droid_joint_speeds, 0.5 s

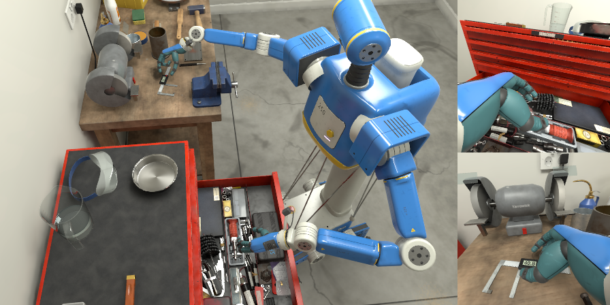R joints -6 63 24 66 95 -48 13, 504 -687 935, 49 50 -71, 71 -70 0, 27, tips 15 17 124, 15 76 125, 6 43 74. L joints 6 60 -25 120 43 -33 76, 520 180 892, 16 -72 -68, -98 -21 0, 52, tips 15 -14 124, 21 -80 126, 4 -80 126. Torso joints 618. Base. Camera 813 652 2140, -25 -53 -81, -90 43 0

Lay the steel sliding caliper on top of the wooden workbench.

[-0.61, 0.05, 0.51, 0.55, 0.03, -0.11, 0.31, 0.71, 0.000, 0.000, 0.000, 0.000, 0.000, 0.000, 0.000, 0.000, 0.000, 0.01, 0.00, -0.01, -0.01, 0.00, 0.00, 0.00, 0.46, 0.000, 0.000, 0.000, 0.000, 0.000, 0.000, 0.000, 0.000, 0.000, 0.000, 0.000, 0.000, 0.000]
